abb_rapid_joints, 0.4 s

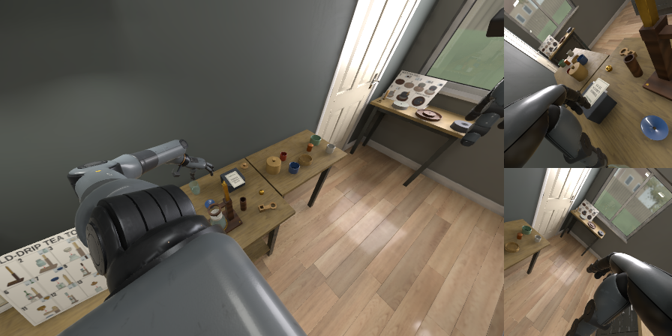R joints 104 45 -63 76 -105 89 -128, 607 4 1467, 0 0 -100, 100 0 0, 96, tips 17 -13 122, 29 106 123, 6 107 125, -18 107 121. L joints -31 66 12 69 117 -43 -78, 282 701 960, 4 11 -99, -96 27 -1, 81, tips 17 2 124, 28 -96 125, 6 -95 124, -13 -40 67. Torso joints 886. Base. Head 50 46. Camera 102 62 1642, 45 54 -72, 77 -64 0
T_ROB_R: MoveAbsJ [103.5,45.3,-62.7,75.6,-104.6,89.3,-128.3], vmax, fine, tool0;
T_ROB_R: g_MoveTo 96.0;
T_ROB_R: Set_thumb [16.8,-12.7,121.9];
T_ROB_R: Set_index [29.1,106.0,123.5];
T_ROB_R: Set_middle [5.6,107.0,124.6];
T_ROB_R: Set_ring [-18.0,106.8,121.1];
T_ROB_L: MoveAbsJ [-31.4,66.4,12.1,69.1,117.0,-43.0,-77.6], vmax, fine, tool0;
T_ROB_L: g_MoveTo 80.9;
T_ROB_L: Set_thumb [17.0,1.9,123.9];
T_ROB_L: Set_index [28.0,-95.5,124.7];
T_ROB_L: Set_middle [5.6,-95.4,124.4];
T_ROB_L: Set_ring [-13.1,-40.3,66.7];
Set_torso [885.6];
Set_base [0.0,0.0,0.0];
Set_head [50.2,45.9];

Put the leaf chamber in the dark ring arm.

T_ROB_R: MoveAbsJ [103.6,45.2,-62.7,75.5,-104.6,89.3,-128.4], vmax, fine, tool0;
T_ROB_L: MoveAbsJ [-33.3,64.2,7.3,68.2,114.2,-25.9,-70.5], vmax, fine, tool0;
T_ROB_L: Set_thumb [17.1,1.9,124.0];
T_ROB_L: Set_index [27.8,-95.7,124.7];
T_ROB_L: Set_middle [5.6,-95.6,124.4];
T_ROB_L: Set_ring [-13.1,-40.3,66.8];
Set_head [50.1,45.9];
